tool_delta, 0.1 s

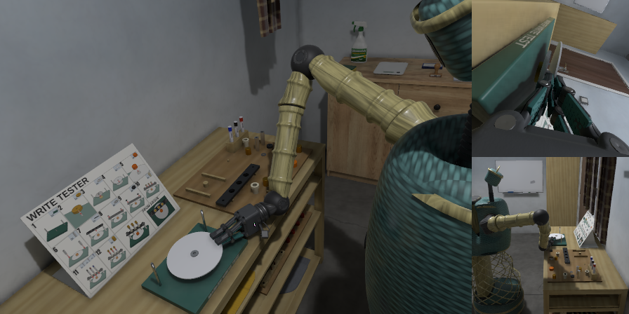R -151 736 724, -83 5 -55, -4 -100 -3, 3. Base. Camera 794, -7 53 85, 99 13 0

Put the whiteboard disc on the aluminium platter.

R500496500499500500497 B500500500
